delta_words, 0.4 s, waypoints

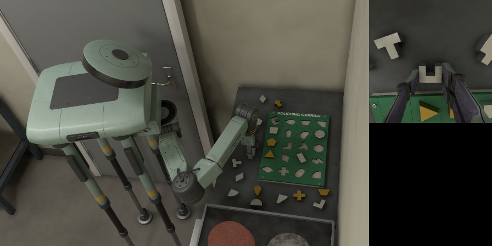R -11 1550 1085, 0 100 0, 29 0 96, 39. Base. Camera 1578, -15 76 63, 98 19 0

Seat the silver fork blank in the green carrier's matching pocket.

R right 4 up 36 away 7 cw 6 close 6 B500500500
